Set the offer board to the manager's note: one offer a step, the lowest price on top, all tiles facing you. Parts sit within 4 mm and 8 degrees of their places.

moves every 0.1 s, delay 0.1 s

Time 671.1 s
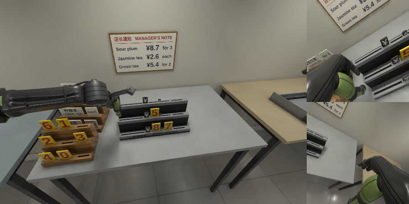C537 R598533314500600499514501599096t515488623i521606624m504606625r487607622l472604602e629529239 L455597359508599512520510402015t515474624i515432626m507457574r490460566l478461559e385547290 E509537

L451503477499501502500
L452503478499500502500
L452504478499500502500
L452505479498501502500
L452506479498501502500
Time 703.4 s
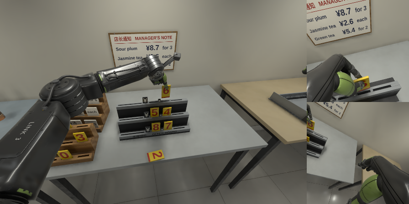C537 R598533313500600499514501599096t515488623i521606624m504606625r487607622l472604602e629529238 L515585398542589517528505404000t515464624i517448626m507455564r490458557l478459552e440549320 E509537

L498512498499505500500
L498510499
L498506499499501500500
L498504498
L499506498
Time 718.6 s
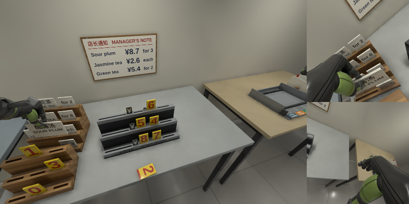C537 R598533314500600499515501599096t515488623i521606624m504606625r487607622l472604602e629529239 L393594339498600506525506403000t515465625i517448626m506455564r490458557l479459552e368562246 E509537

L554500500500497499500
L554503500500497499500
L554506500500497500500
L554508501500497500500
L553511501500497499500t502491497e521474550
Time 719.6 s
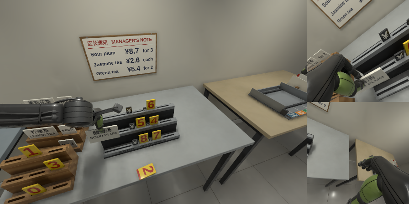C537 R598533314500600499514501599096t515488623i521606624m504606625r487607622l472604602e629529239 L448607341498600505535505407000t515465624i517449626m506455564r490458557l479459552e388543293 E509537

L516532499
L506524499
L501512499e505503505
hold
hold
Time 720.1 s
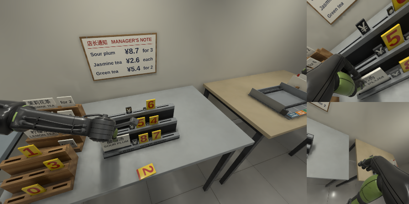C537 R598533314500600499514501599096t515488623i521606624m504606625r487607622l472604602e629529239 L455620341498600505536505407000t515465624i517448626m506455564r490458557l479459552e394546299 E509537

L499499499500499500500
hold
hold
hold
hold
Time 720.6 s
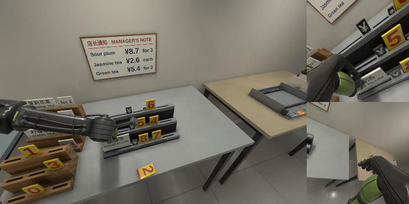C537 R598533314500600499514501599096t515488623i521606624m504606625r487607622l472604602e629529239 L455620342498600505537505407000t515465624i517448626m506455564r490458557l479459552e394546300 E509537

L499499499
hold
L498499499
hold
hold
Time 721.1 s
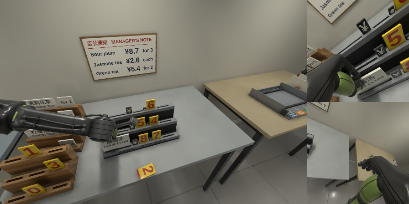C537 R598533314500600499514501599096t515488623i521606624m504606625r487607622l472604602e629529239 L454620342498600505537505407000t515465624i517448626m506455564r490458557l479459552e394547299 E509537

L500499499
L501501499501500500500
L502504498503501500500
L502507498
L501509499
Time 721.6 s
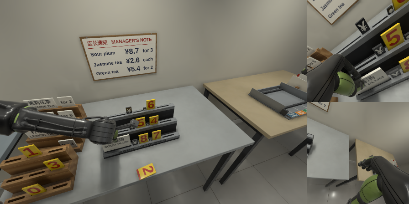C537 R598533314500600499514501599096t515488623i521606624m504606625r487607622l472604602e629529239 L455622341498600508536508407000t515465624i517448626m506455564r490458557l479459552e395548300 E509537

L500510499
L499510499
L499509499
L499509499
L499506499
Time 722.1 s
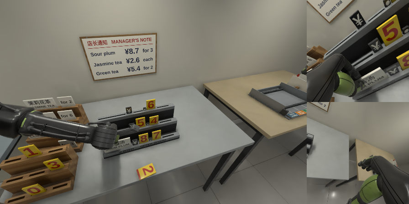C537 R598533314500600499514501599096t515488623i521606624m504606625r487607622l472604602e629529239 L455628341498600508536508407000t515465624i517448626m506455564r490458557l479459552e396551301 E509537

hold
hold
L500500498t502493498i501504499
L500500498t500497500i500501500
L500499498t500501500i500499500
Lt500503500i499497500
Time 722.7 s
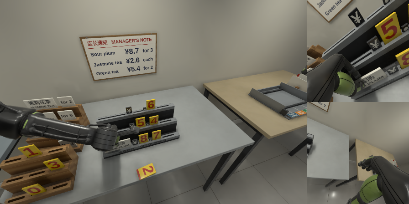C537 R598533314500600499514501599096t515488623i521606624m504606625r487607622l472604602e629529239 L455629341498600508536508407000t515466625i517448626m506455564r490458557l479459552e396552302 E509537

L499497499t500505499i499495500
L499494499t501513499i498478500m500501504r500501504l500501503
L499485499t501513499i498477499m500500506e499491498
L498477499t500504500i499485499e496488495
L491473499t500497500i500499499m500499503r500500502l500500502e488486488
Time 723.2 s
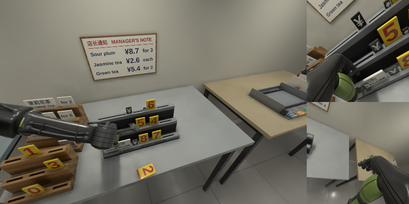C537 R598533314500600499514501599096t515488623i521606624m504606625r487607622l472604602e629529239 L455623341498600508536508407022t515479624i515428625m506456570r490459561l478460555e394548300 E509537

L481473498500502502500i500504500m500500502r500500502
L468475498499504503500m500500502r500500502l500500502
L458479499498505504500i500502500m500500502r500500502
L451484499498505505500m500500502r500500502l500500502
L449489500498505505500r500500502
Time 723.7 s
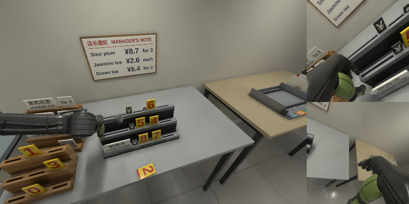C537 R598533314500600499514501599096t515488623i521606624m504606625r487607622l472604602e629529239 L437611341493600506530508405016t515475624i515431625m506456573r490459564l478460558e380547282 E509537

L449493500498505504500
L449495501498505504500m500501501r500501501l501501501
L449497502499504504500
L449498503499504504500
L451499504499504504500
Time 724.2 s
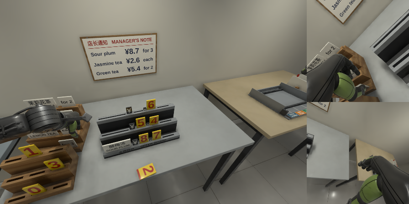C537 R598533314500600499514501599096t515488623i521606624m504606625r487607622l472604602e629529239 L410609341487599503521506402015t515474624i515432625m507457574r490460566l479461559e370556258 E509537

L455499504
L465501502500501502500
L476502501e500508488
L488502501
hold
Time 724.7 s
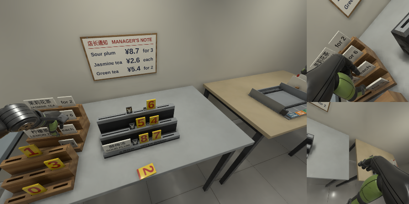C537 R598533314500600499514501599096t515488623i521606624m504606625r487607622l472604602e630529239 L393610343484599503519506402015t515474624i515432625m507457574r490460566l479461559e369560250 E509537

L501499499
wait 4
L501499499
hold
hold
hold
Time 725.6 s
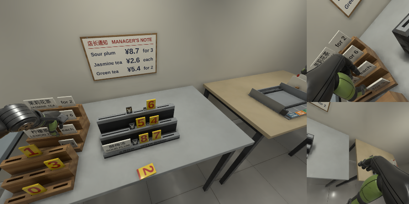C537 R598533314500600499514501599096t515488623i521606624m504606625r487607622l472604602e629529239 L393610343484599503519506402015t515474624i515432625m507457574r490460566l479461559e368560250 E509537

L501510498500501500500t500497501i500505500
L502521498
L501530498t499496500i500506500
L501531499t500495500i501506500
L500527499t500495500i501506500
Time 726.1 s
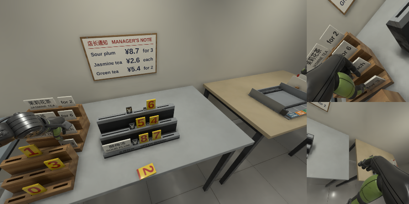C537 R598533314500600499514501599096t515488623i521606624m504606625r487607622l472604602e629529239 L394622343484599503518506402008t515470624i515439626m507457574r490460566l479461559e369559252 E509537

L500520499t500495500i501506500
L501512499t500495500i501506500
L500506499t500495500i501506500
Lt500495500i500505500
L500499499t500498499
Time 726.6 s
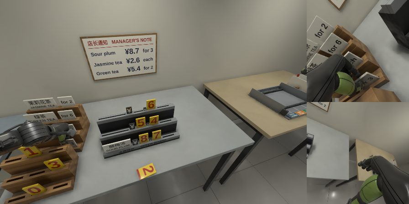C537 R598533314500600499514501599096t515488623i521606624m504606625r487607622l472604602e629529239 L394629343484599503518506402000t515464625i517445626m507457574r490460566l479461559e369558254 E509537

Lt500494498i501508497m500500499r500499499l500500499
L500498499t500491497i501507497m500500497r500500497l500500497
L500495499t501490497i501505498l501500497
L500491499t501491497m500500497r500500497
L500486499m500500497r500500497l501499498
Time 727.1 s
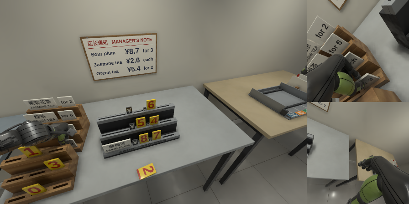C537 R598533314500600499514501599096t515488623i521606624m504606625r487607622l472604602e629529239 L394627343484599503518506402000t515465625i517449625m507457571r490460563l479461556e369559253 E509537

L501484499
L501485499m500500497r500500497l500500498
L501489498
L500493498i501503498m500500497r500499498l500499498
L500497499
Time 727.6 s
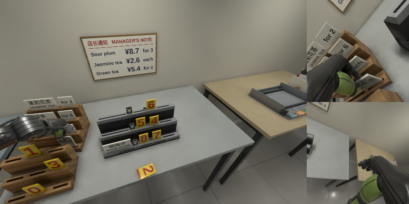C537 R598533314500600499514501599096t515488623i521606624m504606625r487607622l472604602e629529239 L394621343484599503518506402000t515465625i517449625m507457566r491460559l479460553e369559251 E509537

hold
Lm500499499r499499499
L500497499
L502486499
L506474500
